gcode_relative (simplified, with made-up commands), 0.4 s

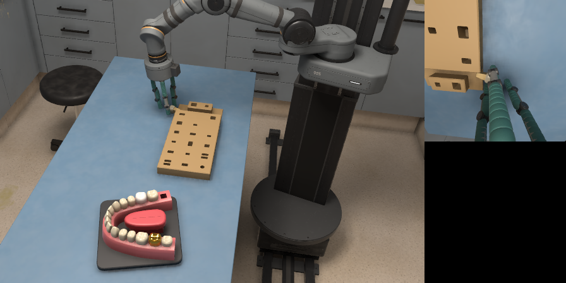R 338 -510 873, -5 14 -99, 87 -48 -11, 45. Base. Camera 1566 132 1869, -72 -27 -64, -39 92 5

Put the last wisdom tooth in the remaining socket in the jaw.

G91 G1 X0.0 Y0.0 Z0.0 A0.0 B0.0 C0.0 S30.0
